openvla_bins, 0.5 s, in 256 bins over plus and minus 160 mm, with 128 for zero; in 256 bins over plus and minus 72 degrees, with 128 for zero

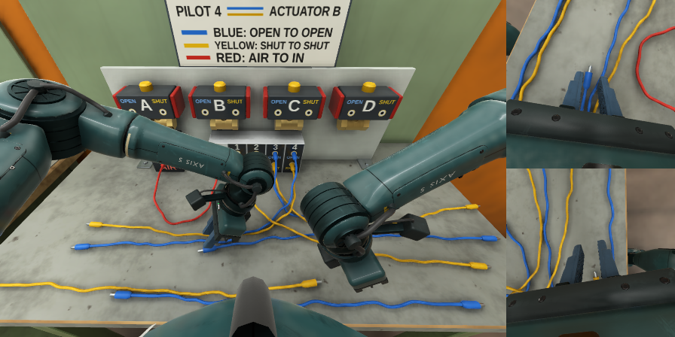R 198 177 382, 49 59 64, 16 67 -73, 23. L -101 156 470, -51 71 49, -21 -66 73, 23. Base. Head 0 42. Camera 492, 0 -74 -67

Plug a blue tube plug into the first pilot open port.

128 128 128 128 128 128 53 128 152 147 129 128 128 47 128 128 128 128 128
